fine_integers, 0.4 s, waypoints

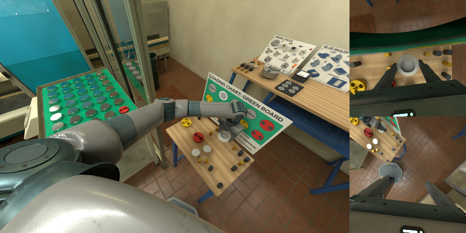R 333 -361 484, 0 0 -100, 0 -100 0, 128. L 630 -88 88, 13 -7 -99, -47 -88 0, 76. Base. Head 25 50. Camera 126 29 763, 58 27 -77, 42 -91 0
33304,-36097,48387,-31381,6,-10,12800,62980,-8798,8777,30047,-7527,2166,7582,0,0,0,4368,8714

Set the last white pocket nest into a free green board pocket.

33293,-36100,48392,-31383,4,-11,12800,60941,-5198,11485,30270,-6757,2199,6606,-17,-14,4,4370,8715
